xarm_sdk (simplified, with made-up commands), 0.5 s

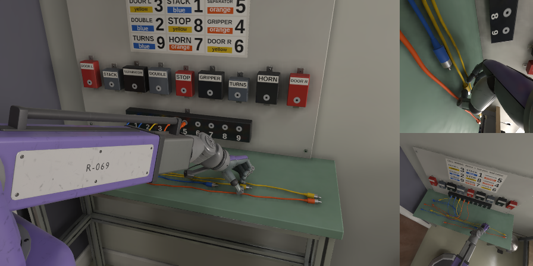R 724 -77 801, 13 -59 -80, 97 25 -3, 6, tips 18 30 104, 18 65 104, 6 36 87, -9 31 78, -18 32 70. Base. Camera -33 -403 1367, 76 49 -42, 54 -84 -1
arm.set_servo_cartesian([724.5, -76.7, 800.9, -178.1, 36.8, 105.4])
arm.set_gripper_position(56)
arm.move_thumb(17.7, 29.6, 104.3)
arm.move_index(18.0, 65.2, 104.2)
arm.move_middle(6.3, 36.3, 86.7)
arm.move_ring(-8.6, 31.3, 78.1)
arm.move_little(-18.3, 32.1, 70.0)
base.move(0.0, 0.0, 0.0)

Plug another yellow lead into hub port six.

arm.set_servo_cartesian([721.9, -76.5, 803.4, -177.6, 36.9, 105.8])
arm.set_gripper_position(65)
arm.move_thumb(17.7, 29.2, 104.3)
arm.move_index(18.0, 67.2, 106.2)
arm.move_middle(6.3, 36.6, 86.7)
arm.move_ring(-8.6, 31.0, 77.3)
arm.move_little(-17.6, 32.2, 69.9)
base.move(0.0, 0.1, 0.0)
